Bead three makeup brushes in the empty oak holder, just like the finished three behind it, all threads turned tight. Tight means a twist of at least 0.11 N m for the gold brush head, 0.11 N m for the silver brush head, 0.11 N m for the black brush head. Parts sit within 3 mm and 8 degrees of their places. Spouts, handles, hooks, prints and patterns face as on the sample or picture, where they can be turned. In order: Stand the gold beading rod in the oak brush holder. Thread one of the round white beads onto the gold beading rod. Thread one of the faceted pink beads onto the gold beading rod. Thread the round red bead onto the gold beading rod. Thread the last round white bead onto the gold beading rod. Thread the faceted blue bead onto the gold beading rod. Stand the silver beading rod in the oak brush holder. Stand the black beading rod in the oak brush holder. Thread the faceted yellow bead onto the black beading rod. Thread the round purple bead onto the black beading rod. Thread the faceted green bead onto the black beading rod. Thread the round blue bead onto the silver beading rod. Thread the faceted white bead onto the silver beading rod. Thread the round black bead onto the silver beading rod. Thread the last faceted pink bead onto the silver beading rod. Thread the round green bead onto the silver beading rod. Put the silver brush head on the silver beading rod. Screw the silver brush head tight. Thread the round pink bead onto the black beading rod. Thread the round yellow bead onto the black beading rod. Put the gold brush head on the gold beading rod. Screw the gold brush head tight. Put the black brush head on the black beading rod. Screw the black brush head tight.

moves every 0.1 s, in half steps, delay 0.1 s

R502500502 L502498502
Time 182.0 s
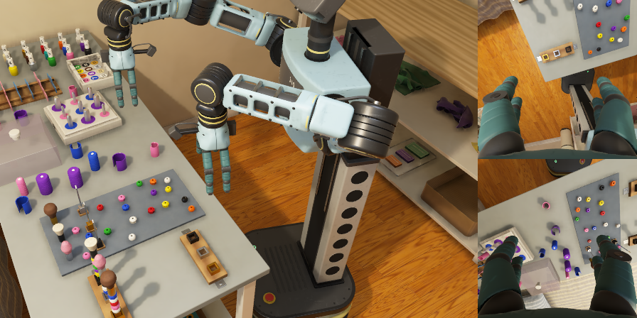C543 R427695530500600500521500402112t519434631i519566631m481566631r481434631e475658587 L490688445501600500478500598112t519566631i519434631m481434631r481566631e562637420

R502494502 L502492502
R502480502e500482496 L502480502e496480502
R502464502e500466498 L502464502e498464500
R504456502e498456500 L502458502e496454500
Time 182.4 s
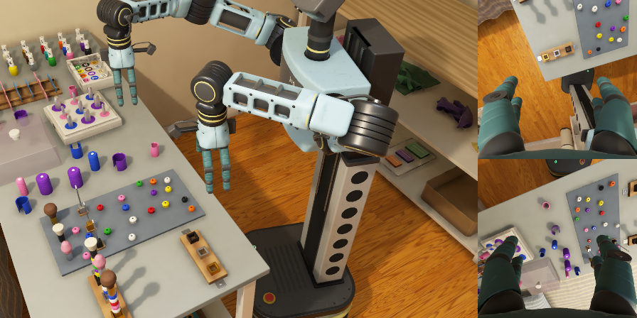C543 R426693530500600500521500402112t519434631i519566631m481566631r481434631e475657587 L490685445501600501478500598112t519566631i519434631m481434631r481566631e562637420

R504464504e498466500 L504464502e496462500
Re500482500
L502492502
hold
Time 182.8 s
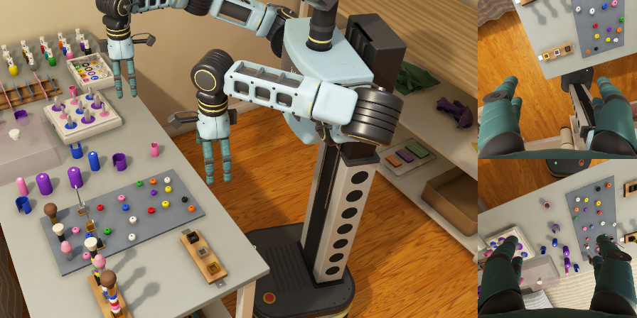C543 R427687530500600500521500402112t519434631i519566631m481566631r481434631e475651587 L490680445501600501478500598112t519566631i519434631m481434631r481566631e562630420

hold
hold
Rt500501500i500499500m500499500r500501500
R502496502t500512500i500488500m500488500r500512500
R502494502
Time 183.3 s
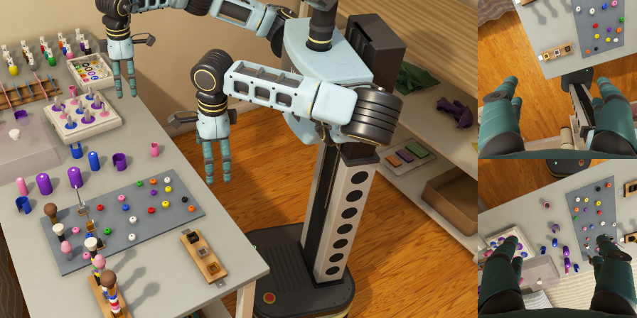C543 R427687530500600500521500402112t519435631i519565631m481565631r481435631e475651587 L490680445501600501478500598112t519566631i519434631m481434631r481566631e562630420

Rt500511499i500489499m500489499r500511499
R502496502t500511499i500490499m500490499r500510499
Rt500512500i500489500m500489500r500511500
Rt500513500i500488500m500488500r500512500
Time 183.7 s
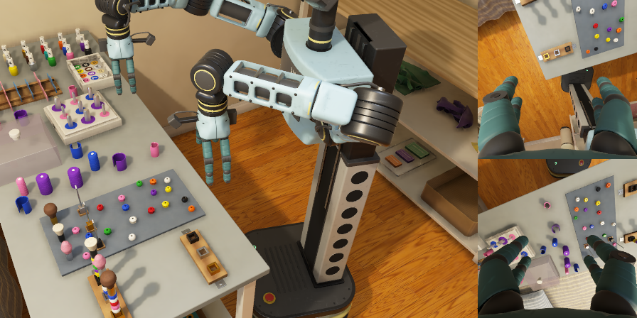C543 R427687530500600500521500402082t519452631i519550631m481550631r481450631e475650587 L490680445501600501478500598112t519566631i519434631m481434631r481566631e562630420

Rt500513500i500488500m500488500r500512500
Rt500512500i500488500m500488500r500512500
Rt500512500i500488500m500488500r500512500
R504498504t500512500i500488500m500488500r500512500
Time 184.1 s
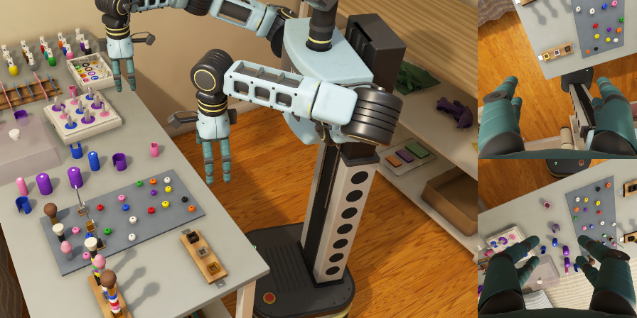C543 R427686530500600500521500402052t519468631i519536631m481536631r481464631e475650587 L490680445501600501478500598112t519566631i519434631m481434631r481566631e562630420

Rt500505500i500488500m500488500r500512500
R504498504t500505500i500495500m500495500r500505500
Rt500503500i500495500m500495500r500505500
Rt500503499i500495499m500495499r500505499
